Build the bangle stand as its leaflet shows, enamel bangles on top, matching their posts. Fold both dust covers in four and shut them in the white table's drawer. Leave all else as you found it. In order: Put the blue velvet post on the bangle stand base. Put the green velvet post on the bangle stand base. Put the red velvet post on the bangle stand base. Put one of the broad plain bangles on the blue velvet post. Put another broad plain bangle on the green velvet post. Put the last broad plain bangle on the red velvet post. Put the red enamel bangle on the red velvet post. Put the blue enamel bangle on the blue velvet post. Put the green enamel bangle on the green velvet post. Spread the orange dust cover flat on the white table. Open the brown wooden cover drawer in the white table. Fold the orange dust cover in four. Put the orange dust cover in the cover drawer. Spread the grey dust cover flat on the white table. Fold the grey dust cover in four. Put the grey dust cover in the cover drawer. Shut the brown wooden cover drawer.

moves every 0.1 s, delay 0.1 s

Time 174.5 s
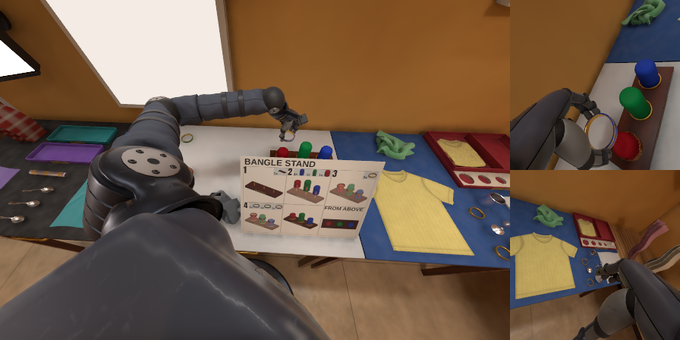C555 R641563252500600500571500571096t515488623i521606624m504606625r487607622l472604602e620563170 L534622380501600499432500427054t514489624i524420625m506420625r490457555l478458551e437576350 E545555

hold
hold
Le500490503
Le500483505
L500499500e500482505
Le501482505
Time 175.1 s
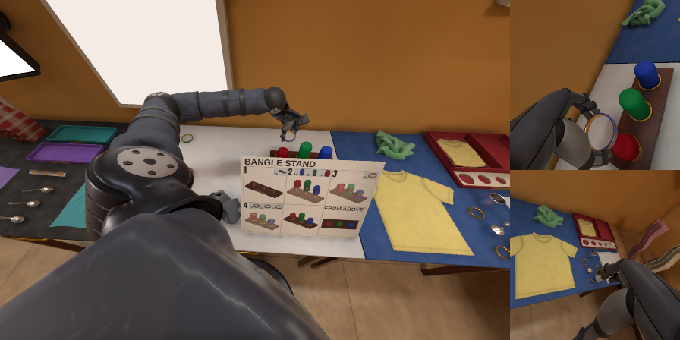C555 R641563252500600500571500571096t515488623i521606624m504606625r487607622l472604602e620563170 L534622380501600500432500427054t514489624i524420625m506420625r490457555l478458551e437570352 E545555

Le501484504
Le501485503
L500500500500501500500e502485503
Le502485503
hold
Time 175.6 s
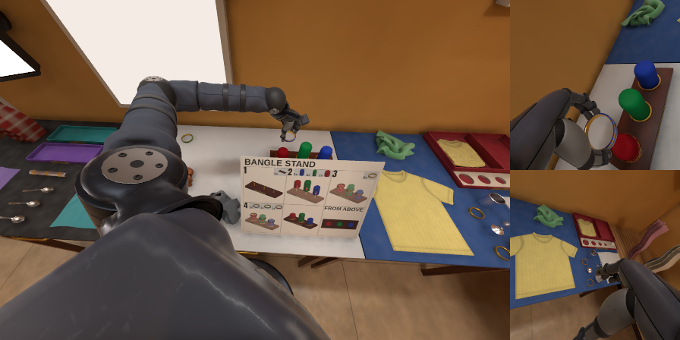C555 R641564252500600500571500571096t515488623i521606624m504606625r487607622l472604602e620564170 L534623380501600500431500427054t514489624i524420625m506420625r490457555l478458551e437562354 E545555

hold
hold
L505500499
L512500499
L518500499500501501500
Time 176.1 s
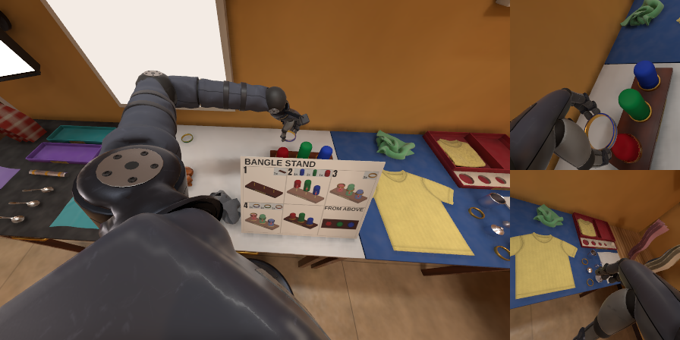C555 R641563252500600500571500571096t515488623i521606624m504606625r487607622l472604602e620563170 L536622380501600499431500427054t514489624i524420625m506420625r490457555l478458551e440562354 E545555

L523499498
L525499497500501500500
L524500498
L523500498501501500500
L524500497501502500500e523500503
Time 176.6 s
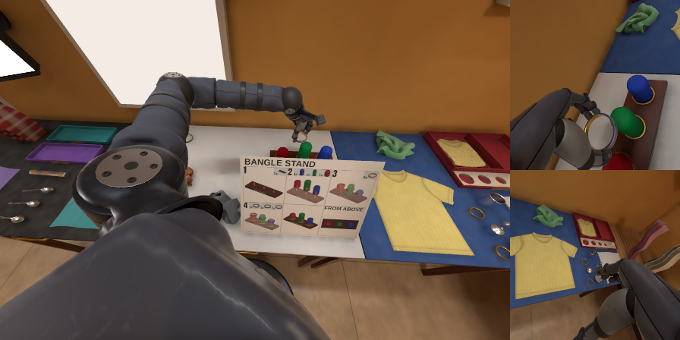C555 R641563252500600500571500571096t515488623i521606624m504606625r487607622l472604602e620563170 L548622379500600499430499429054t514489624i524420625m506420625r490457555l478458551e452564357 E545555

L524500497
L524500497500501500500
L524500497500501500500
L524500497500502500500
L523503497
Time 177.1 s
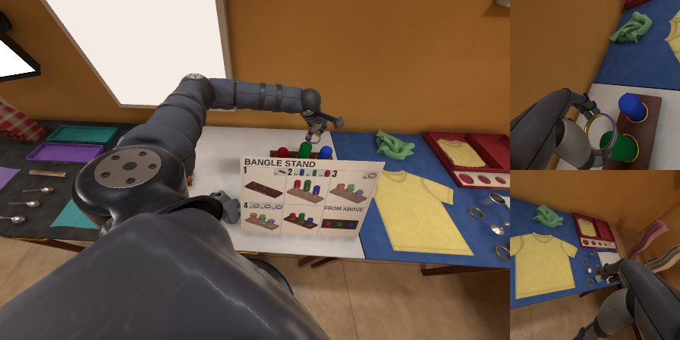C555 R641564252500600500571500571096t515488623i521606624m504606625r487607622l472604602e620563170 L562623378499600500428499431054t514489624i524420625m506420625r490457555l478458551e465565357 E545555

L523506497
L522509497501501499500
L520511497501502499500
L517512497
L515511497500501500500
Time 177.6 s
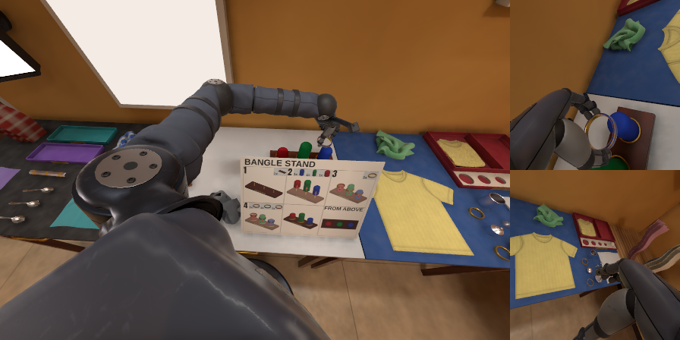C555 R641564252500600500571500571096t515488623i521606624m504606625r487607622l472604602e620563170 L574627376500600500426500433054t514489624i524420625m506420625r490457555l478458551e476569356 E545555

L511509498
L507506499t502480498m500509499
L503503499
hold
hold
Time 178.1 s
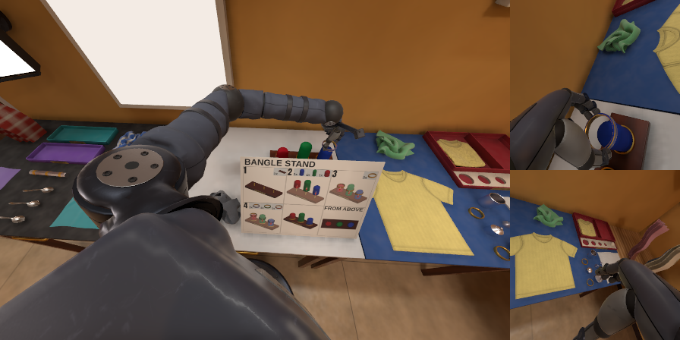C555 R641564252500600500571500571096t515488623i521606624m504606625r487607622l472604602e620563170 L578631375500600500426500433054t515489624i524420625m506420625r490457555l478458551e480570354 E545555

hold
L501501500
L501503500e501499500
L500505500e501499500
L500505501
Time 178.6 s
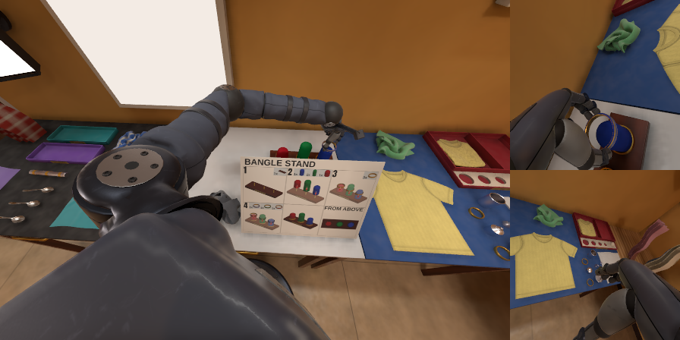C555 R641564252500600500571500571096t515488623i521606624m504606625r487607622l472604602e620563170 L579632375500600500426500433054t515489624i524420625m506420625r490457555l478458551e481570354 E545555

L501505500500501500500
L501505500
L500505500
L500505500
L500505500
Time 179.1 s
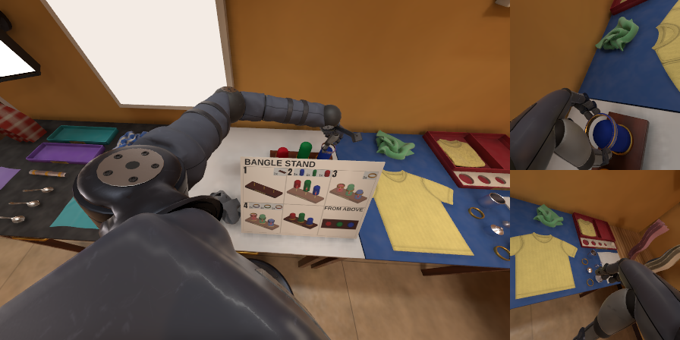C555 R641564252500600500571500571096t515488623i521606624m504606625r487607622l472604602e620563170 L579635375500600500425500434054t515489624i524420625m506420625r490457555l478458551e481572354 E545555

L500505500
L500505500
L500505500
L500505500
L500505500
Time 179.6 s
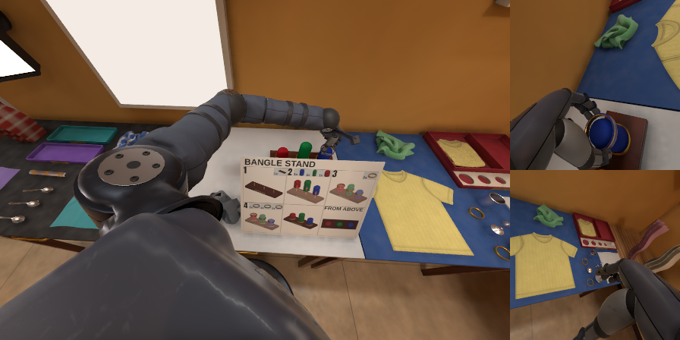C555 R641564252500600500571500571096t515488623i521606624m504606625r487607622l472604602e620563170 L579638375500600500425500434054t515489624i524420625m506420625r490457555l478458551e482573353 E545555

L499505500
L499505500
L500505500
L500505500
L500505500
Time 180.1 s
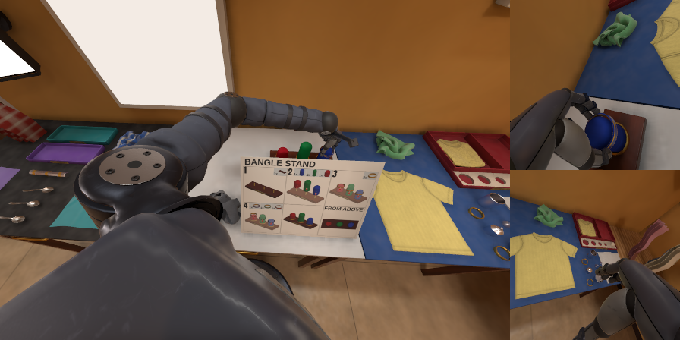C555 R641564252500600500571500571096t515488623i521606624m504606625r487607622l472604602e620563170 L579641376500600500425500434054t515489624i524420625m506420625r490457555l478458551e482575353 E545555

L500506500
L500506499
L500505499
L500504500
L500505500
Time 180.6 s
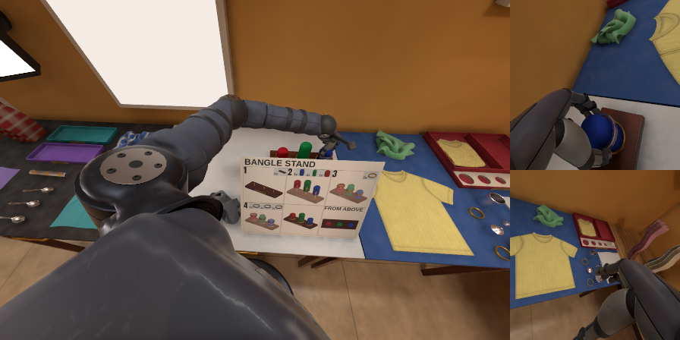C555 R641564252500600500571500571096t515488623i521606624m504606625r487607622l472604602e620563170 L579645375500600500425500434054t515489624i524420625m506420625r490457555l478458551e482576352 E545555

L500505500
L499505500
L499505500
L500505500
L500504500
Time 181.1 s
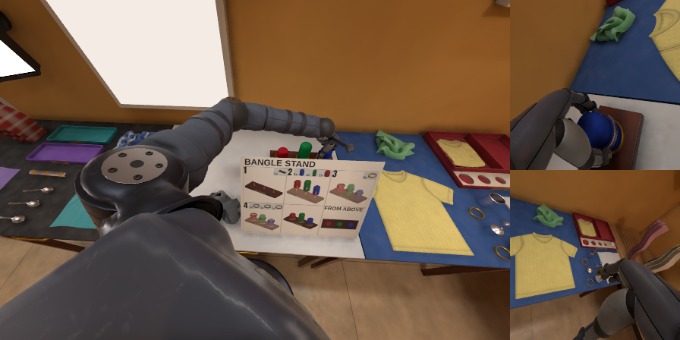C555 R641564252500600500571500571096t515488623i521606624m504606625r487607622l472604602e620563170 L579647375500600500425500434054t515489624i524420625m506420625r490457555l478458551e483578352 E545555

hold
L500500500
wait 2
Lt500490499i499506499m500505499
Lt499500500i500501500m500501500
Lt500501500i500498500m500498500
Lt500502500i500497500m500497500
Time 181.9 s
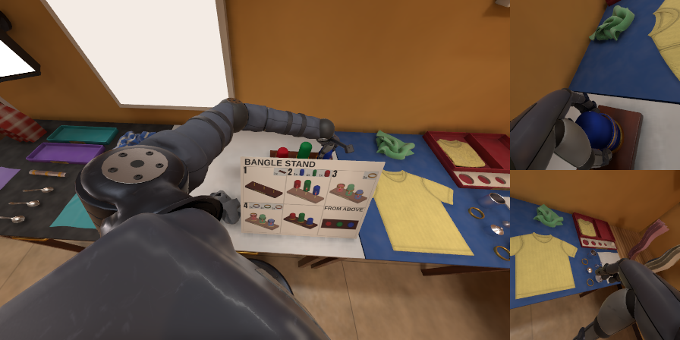C555 R641564252500600500571500571096t515488623i521606624m504606625r487607622l472604602e620563170 L579648375500600500425500434056t514491624i524420625m506419625r490457555l478458551e483578352 E545555

Lt501503500i500496500m500496500
Lt501507500i500492500m500492500r500501502l500501501
Lt500505500r500504504l501503503
Lm500496500r500501505l500501504
Lr500501503l500501503
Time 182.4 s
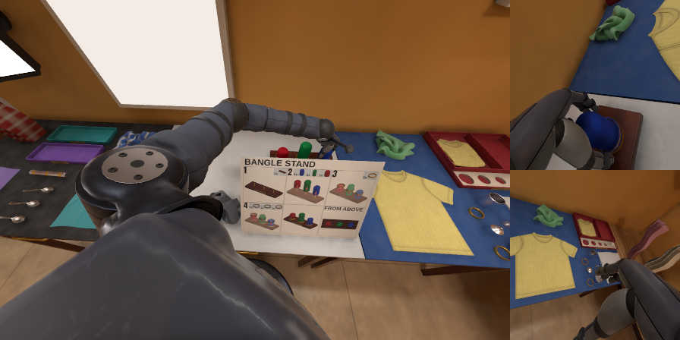C555 R641564252500600500571500571096t515488623i521606624m504606625r487607622l472604602e620563170 L579648375500600500425500434071t515496624i524411625m506410625r490459558l478460553e483578352 E545555

Lr500500506l500499504
Ll501501504
L500498500t500499500r500500505l501501504
L500497500
L500497500r500500501
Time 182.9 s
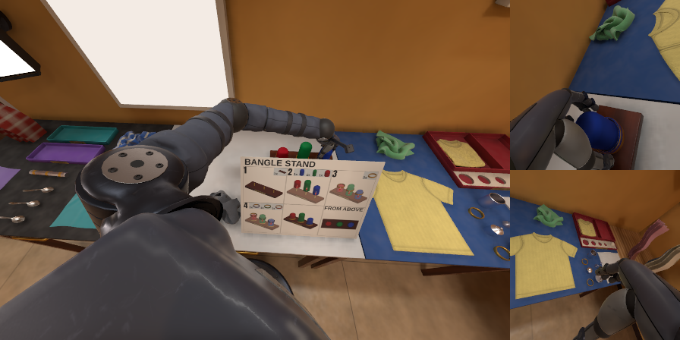C555 R641564252500600500571500571096t515488623i521606624m504606625r487607622l472604602e620563170 L579647375500600500425500434071t515497624i524410625m506410625r490460566l479461559e483578352 E545555

hold
hold
hold
L500490500500499500500t500505500i500495500m500495500e499493503
L500480500500497500500e498489504
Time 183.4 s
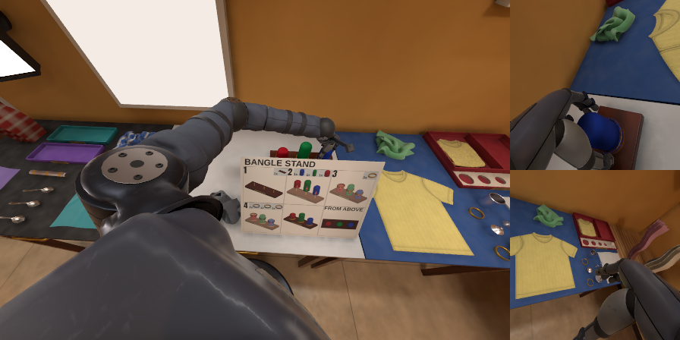C555 R641563252500600500571500571096t515488623i521606624m504606625r487607622l472604602e620563170 L579645375500600500426500433073t515497624i524409625m506409626r490460566l479461559e483576352 E545555

L499471500500496500500e497486505
L498466499500496500500e496485505
L495463500500496500500e493483506
L491465501499496500500
L481474502499495500500
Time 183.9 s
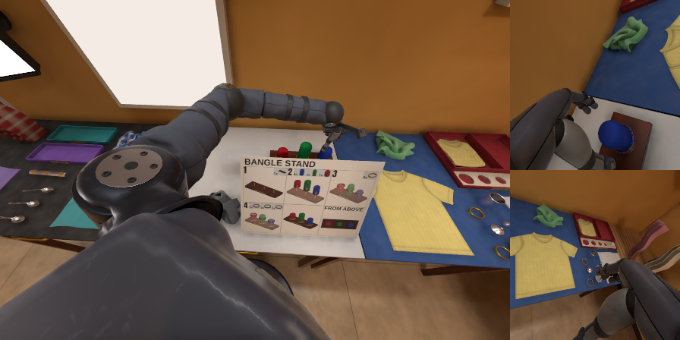C555 R641563252500600500571500571096t515488623i521606624m504606625r487607622l472604602e620563170 L576625376501600500432500427081t515501624i524405625m506405625r490460566l479461559e479568355 E545555

L471484503500494500500
L465493504500494500500
L463497504500495500500
L463499505500496501500
L463500505499496501500
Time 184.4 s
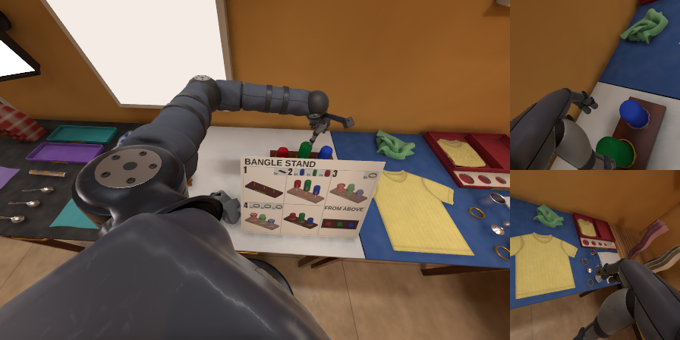C555 R641563252500600500571500571096t515488623i521606624m504606625r487607622l472604602e620563170 L558622378500600500439500421081t515501624i524405625m506405625r490460566l479461559e462565357 E545555

L463500505499496500500e467493499
L463500506500495500500
L463500506500495500500
L463501505500496501500
L463501505500496501500
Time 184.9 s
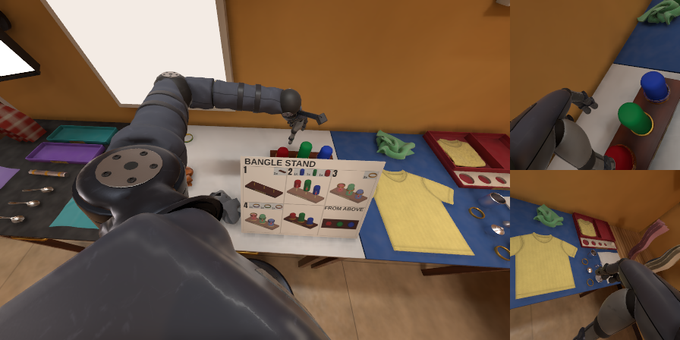C555 R641563252500600500571500571096t515488623i521606624m504606625r487607622l472604602e620563170 L537622381500600500446500416081t515501624i524405625m506405625r490460566l479461559e443562355 E545555

L463502505500495500500
L463503506499495500500
L463503506499495500500
L463503505500495500500
L463504506500495500500
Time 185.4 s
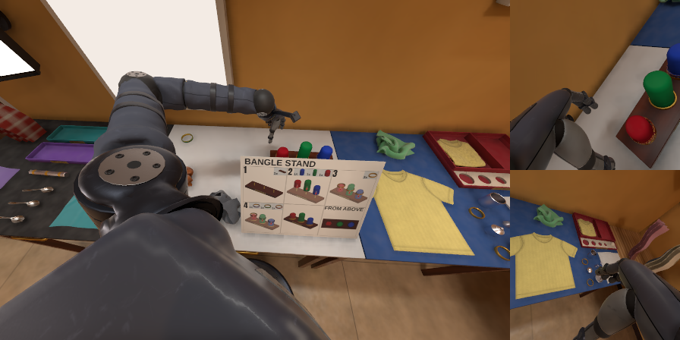C555 R641563252500600500571500571096t515488623i521606624m504606625r487607622l472604602e620563170 L517623384500600500455500411081t515501624i524405625m506405625r490460566l479461559e426559349 E545555

L464504506500496500500
L464504507500496500500
L463505507500495500500
L463505507500495501500
L464505509500495501500
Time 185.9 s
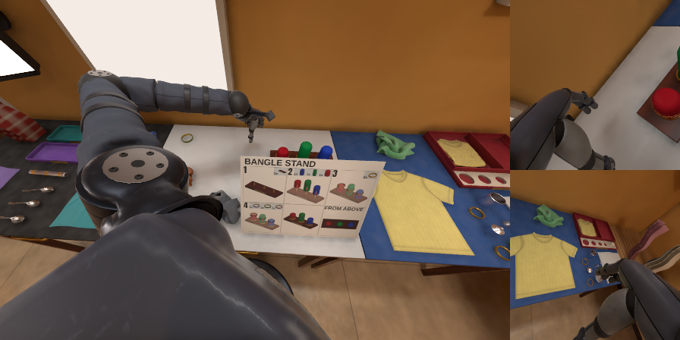C555 R641563252500600500571500571096t515488623i521606624m504606625r487607622l472604602e620563170 L496626388500600500463500407081t515501624i524405625m506405625r490460566l479461559e412555341 E545555

L464505510500495500500
L464505510500495500500
L465506511500494500500
L465506512500493500500
L465506512500492500500
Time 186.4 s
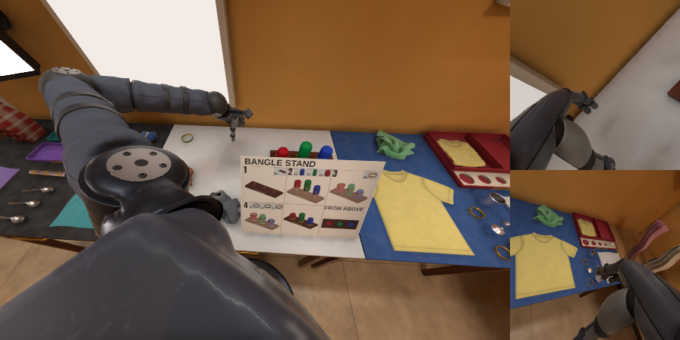C555 R641563252500600500571500571096t515488623i521606624m504606625r487607622l472604602e620563170 L474629395500600500475500403081t515501624i524405625m506405625r490460566l479461559e404550334 E545555

L465507511500492500500
L465507511500492500500
L465507511500492500500
L466508512500493500500e493499493
L465509512500492500500
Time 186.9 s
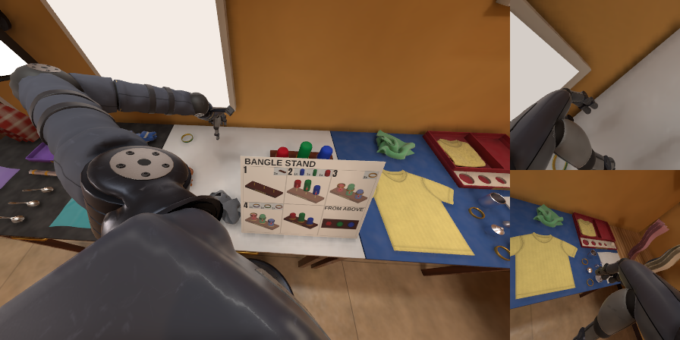C555 R641563252500600500571500571096t515488623i521606624m504606625r487607622l472604602e620563170 L457633400500600500488500401081t515501624i524405625m506405625r490460566l479461559e400547329 E545555

L466509512500492500500
L465510512500492501500
L466509512500492500500
L466510511500492500500
L466510511500493500500
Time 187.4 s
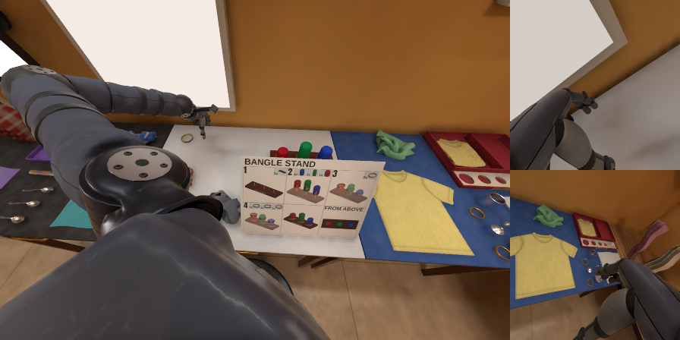C555 R641563252500600500571500571096t515488623i521606624m504606625r487607622l472604602e620563170 L437639407500600500504500400081t515501624i524405625m506405625r490460566l479461559e399547327 E545555

L467511512500493500500
L466511512500492501500
L467511512501492501500
L467511512501493500500
L470511510500493500500
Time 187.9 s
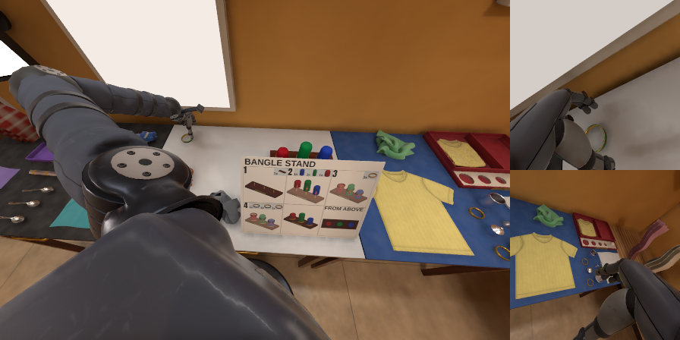C555 R641563252500600500571500571096t515488623i521606624m504606625r487607622l472604602e620563170 L419645414500600500518500402081t515501624i524405625m506405625r490460566l479461559e400548330 E545555

L473509509500494500500
L480507508500495500500
L487505505
L493502502500498501500
hold
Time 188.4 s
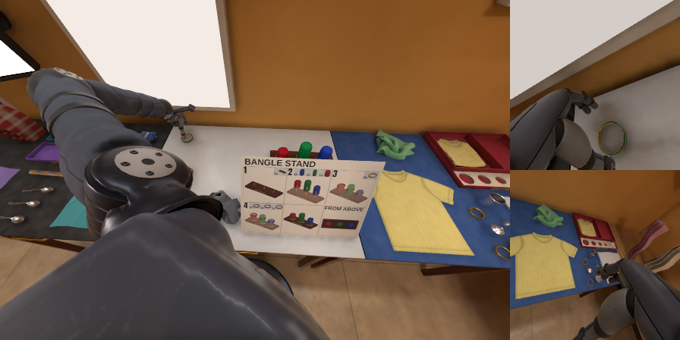C555 R641563252500600500571500571096t515488623i521606624m504606625r487607622l472604602e620563170 L409649417500600500526500403081t515501624i524405625m506405625r490460566l479461559e403550332 E545555

hold
hold
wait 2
L500503500
L500506499
L500509499
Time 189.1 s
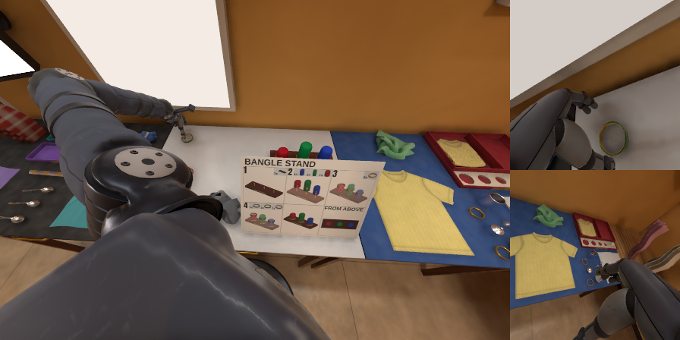C555 R641563252500600500571500571096t515488623i521606624m504606625r487607622l472604602e620563170 L409650417500600500526500403081t515501624i524405625m506405625r490460566l479461559e403551333 E545555

L500510499
L500511499500501500500
L500512498
L499512498
L499511499
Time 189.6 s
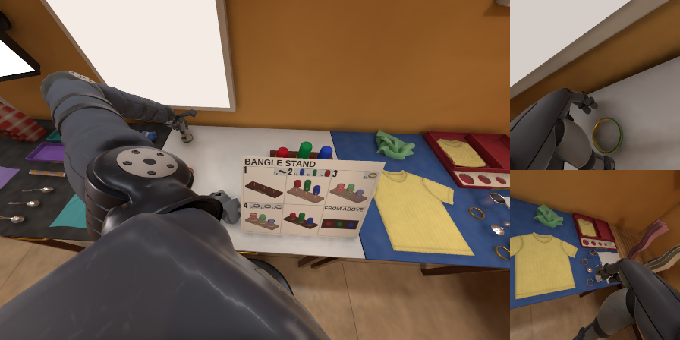C555 R641563252500600500571500571096t515488623i521606624m504606625r487607622l472604602e620563170 L409656416500600500525500403081t515501624i524405625m506405625r490460566l479461559e406553335 E545555

L501510500
L500509500
L499507500
L500504500
hold
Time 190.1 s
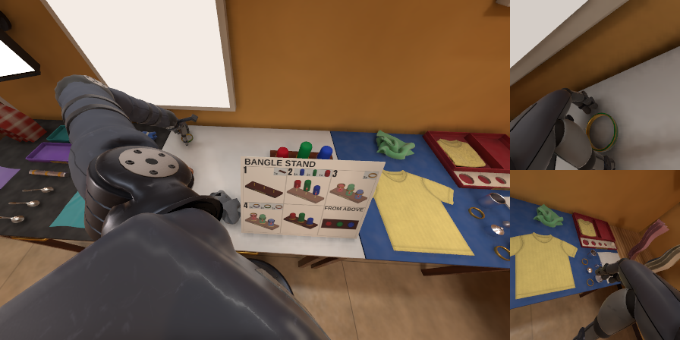C555 R641563252500600500571500571096t515488623i521606624m504606625r487607622l472604602e620563170 L409660417500600500525500403080t515501624i524405625m506406625r490460566l479461559e407556337 E545555

L500502500500500500500
hold
Lm501498500
Lt500496500i500504500m500504500
Lt500488500i500512500m500512500
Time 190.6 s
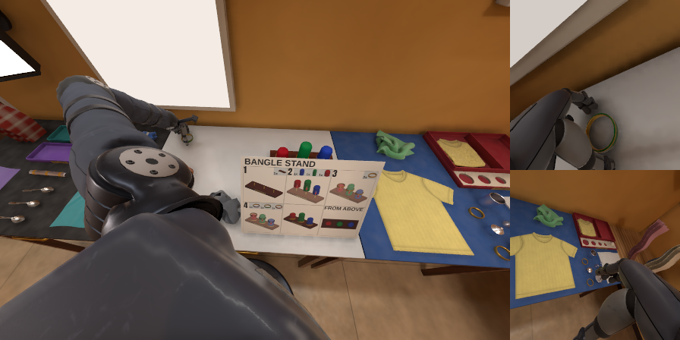C555 R641563252500600500571500571096t515488623i521606624m504606625r487607622l472604602e620563170 L409660417500600501525501403079t515500624i524406625m506406625r490460566l479461559e408556337 E545555

Lt500488500i500512500
Lt500488500i500512500m500512500
Lt500489500i500505500m500510500
Lt500490500i500505500m500505500
Lt501498500i499502500m500501500
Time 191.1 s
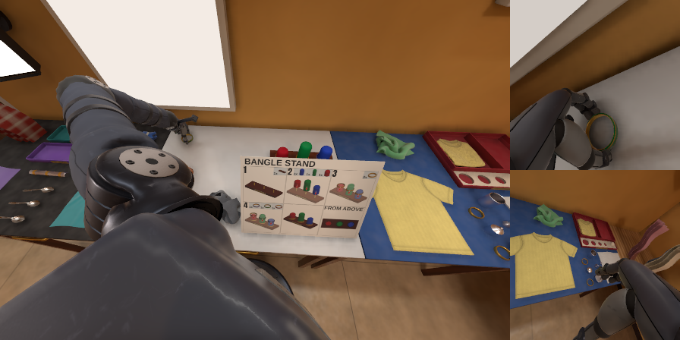C555 R641563252500600500571500571096t515488623i521606624m504606625r487607622l472604602e620563170 L409660417500600500525500403056t514490624i524419625m506420625r490460566l479461559e407556337 E545555

Lt501491499i499505499m500503499r500500498l500500499
Lt501484498i499508499m500507498r500500497l501500497
Lt502480498i499509499m500508498
L500502500t501479498i499511499m500509499r500500497l501499497
Lr500500497l501500497
Lm500509499l500500498
Lr500500497l500500498
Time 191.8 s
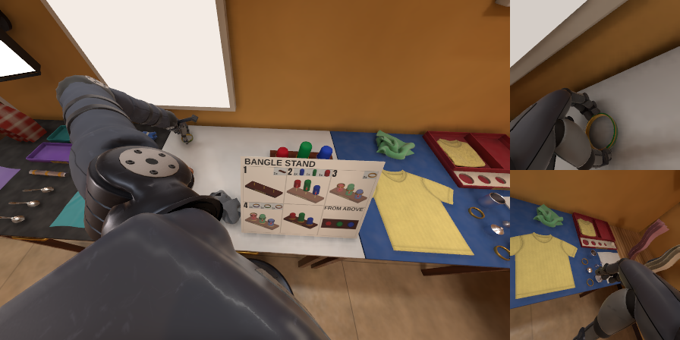C555 R641563252500600500571500571096t515488623i521606624m504606625r487607622l472604602e620563171 L409660417500600500525500403054t515489624i524420625m506421625r490460561l479461555e407556337 E545555

hold
Lm500509498r500499497l500499498
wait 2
L500495499500501500500r499499498l500499499
L500488498500502500500
L504482498500505500500
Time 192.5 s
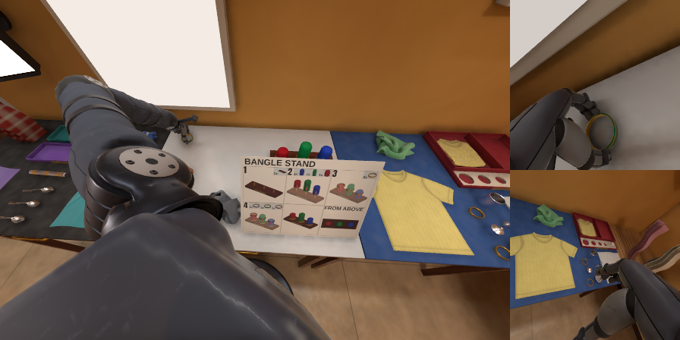C555 R641563252500600500571500571096t515488623i521606624m504606625r487607622l472604602e620563170 L409659416500600500524500403054t514489624i524420625m506421625r490459557l478459552e406554335 E545555

L510480496500507500500r500498499l500499499
L518485493500507500500
L524491492500507500500
L527495493500506500500
L527497493500504500500
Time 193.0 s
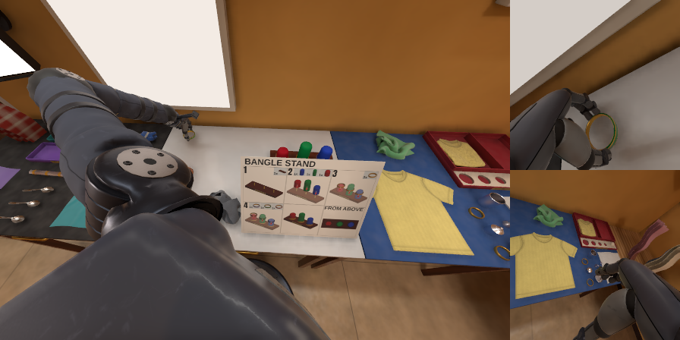C555 R641563252500600500571500571096t515488623i521606624m504606625r487607622l472604602e620563170 L418651413500600500512500401054t514489624i524420625m506421625r490457556l478458551e402550332 E545555

L527497492500504499500
L527497492500505499500
L527497492500504500500
L527497492499504500500
L527496491499505500500
